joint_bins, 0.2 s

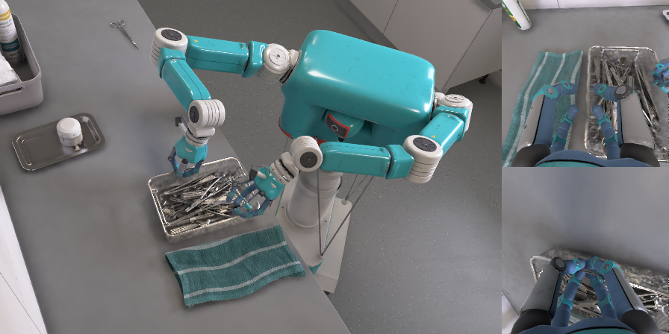R joints 79 87 -58 113 -93 95 134, 464 -412 948, 22 -20 -95, 3 98 -20, 3, tips 0 -9 122, 6 0 123, 0 8 122, -6 0 122. L joints 114 7 -76 59 -101 49 -8, 553 -233 1014, 51 -57 -65, -22 -81 54, 36, tips 0 25 124, 25 0 123, 0 -24 123, -25 0 123. Torso joints 320. Camera 1190 -159 2030, -60 -6 -80, -27 95 13

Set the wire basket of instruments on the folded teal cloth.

128 128 128 128 128 128 128 0 128 128 128 128 128 128 128 128 128 128 128 128 121 126 125 129 122 118 128 71 128 128 128 128 128 128 128 128 128 128 128 128 128
